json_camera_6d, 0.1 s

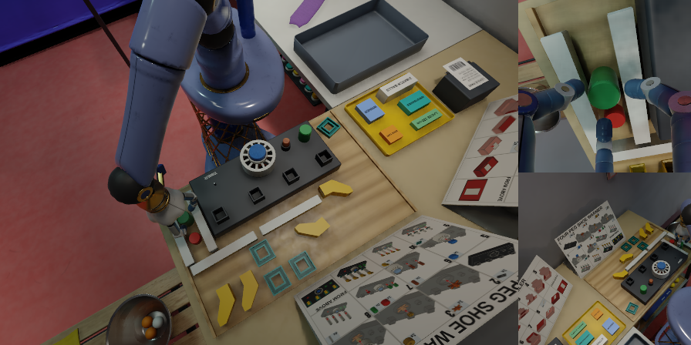R -208 117 681, 7 39 92, 96 23 -16, 46, tips 0 -31 147, 27 15 146, -27 15 147. Base. Camera 726, -6 -40 -92
{"arm": {"position": [-0.208, 0.117, 0.681], "rotation": [0.271, -0.893, 0.358, 0.960, 0.226, -0.165], "gripper": 0.046, "thumb": [0.000, -0.031, 0.147], "index": [0.027, 0.015, 0.146], "middle": [-0.027, 0.015, 0.147]}, "base": [0.000, 0.000, 0.000]}

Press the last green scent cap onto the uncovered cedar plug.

{"arm": {"position": [-0.208, 0.122, 0.692], "rotation": [0.272, -0.893, 0.359, 0.960, 0.226, -0.165], "gripper": 0.045, "thumb": [0.000, -0.031, 0.147], "index": [0.027, 0.016, 0.147], "middle": [-0.027, 0.015, 0.147]}, "base": [0.000, 0.000, 0.000]}
